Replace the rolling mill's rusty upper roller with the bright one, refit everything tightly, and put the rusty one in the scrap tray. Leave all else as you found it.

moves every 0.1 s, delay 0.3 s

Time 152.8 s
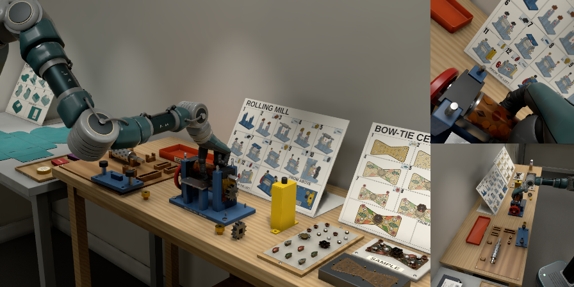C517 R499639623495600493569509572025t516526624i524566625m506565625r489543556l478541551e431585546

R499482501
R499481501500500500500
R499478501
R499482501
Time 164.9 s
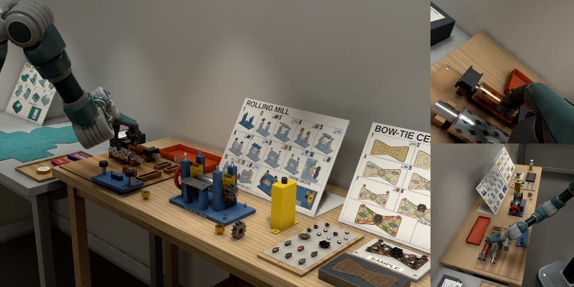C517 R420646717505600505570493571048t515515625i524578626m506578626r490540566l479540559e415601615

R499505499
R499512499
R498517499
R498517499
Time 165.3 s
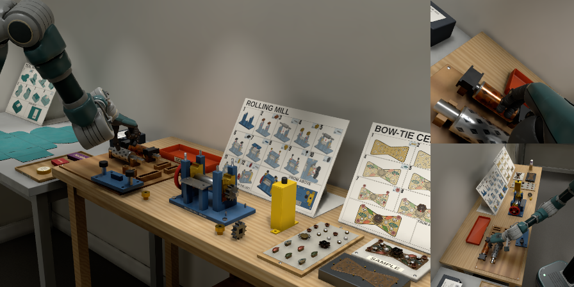C517 R420646718505600505570493571048t515515625i524578626m506578626r490540566l479540559e415601615

R498516499e499499503
R499514499499500499500e500499503
R500508499
R499502499500500500500
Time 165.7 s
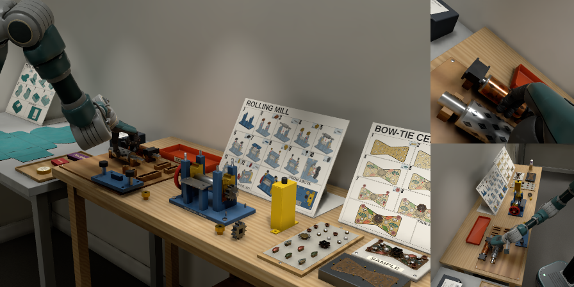C517 R420653717505600505570494571048t515515625i524578626m506578626r490540566l479540559e414602615

hold
hold
Rm500502500
hold
R499501500t500505500i500495500m500495500
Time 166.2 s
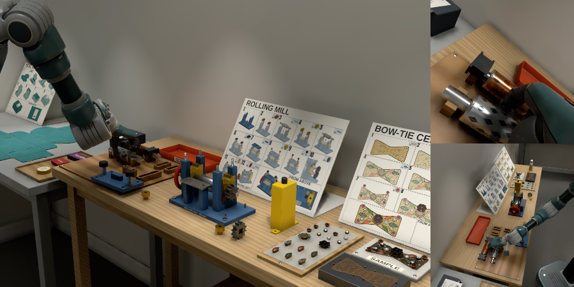C517 R420657717505600504570494571048t515515625i524578626m506577625r490540566l479540559e414602615

R499503500
R499505500t500505500i500494500m500495500
R499505499t500505500i500494500m500495500
R499504499t500505500i500494500m500495500
Rt500505500i500494500m500495500
Rt500499500i500494500m500495500
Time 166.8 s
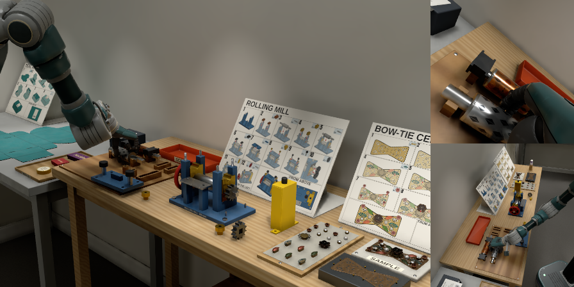C517 R420658718505600504570494571038t515519625i524573626m506572625r490540566l479540559e413602616

Rt500505499i500497499m500498499
Rt501515497i499494498m500495498r500500499l500500498
R498503497t502524494i498491497m500492497r500500497
Rt502525493i498490497m500491496l501500497
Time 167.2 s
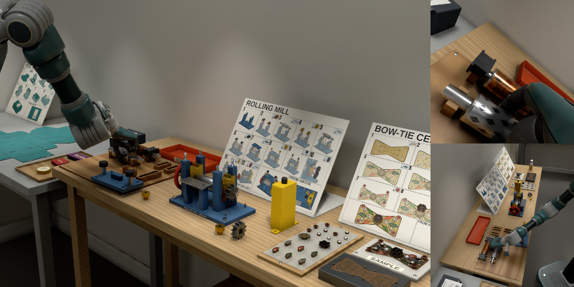C517 R420658718506600504570493571031t515521625i524567626m506567626r490540564l479540559e413602616

Rr500501498
Rt501523493r500501498l501501498
Rm499492497r500501498l500500498
Rr500501498l500500498
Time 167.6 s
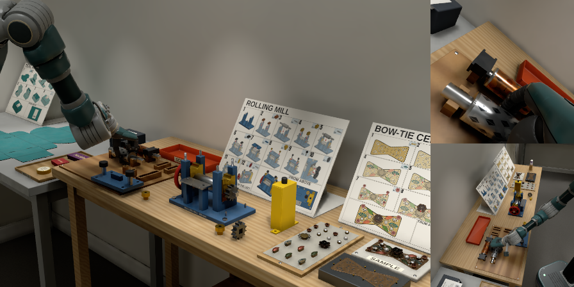C517 R420659718506600504570493571026t516524624i523565625m507565625r490541561l479540557e413602616

hold
Rt501521494i499490497r500500498l500501498
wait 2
R498496499t500521494l500501498
R498490498
R499481499
R499470499
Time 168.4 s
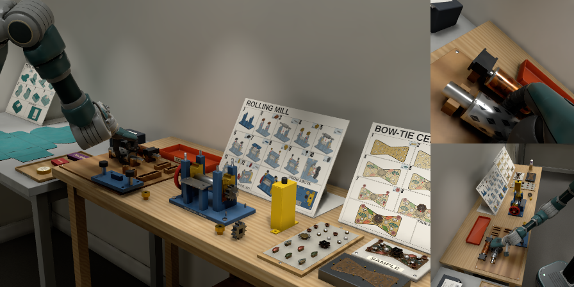C517 R420659718505600503570494571024t516526624i523565625m506565625r490545557l478541552e413602616

R499456499
R502447497
R511450488e519494493
R520459478e525494483
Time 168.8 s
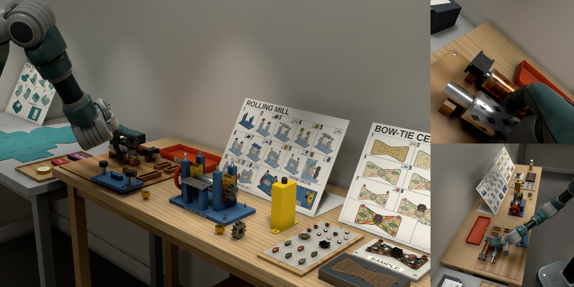C517 R420655717505600503570495571024t516526624i523566625m506566625r490544556l478542551e414602615

R528471467e528495473
R532476462e529494467
R533479460e529491463
R533479461e528488463
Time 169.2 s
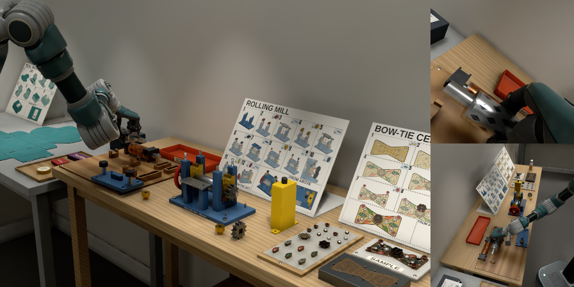C517 R424637712505600504570494571024t516526624i523566625m506566625r490544556l478542551e421600611

R532480461e527485462
R532480461e526483461
R533480461e525480460
R533480461e523477460
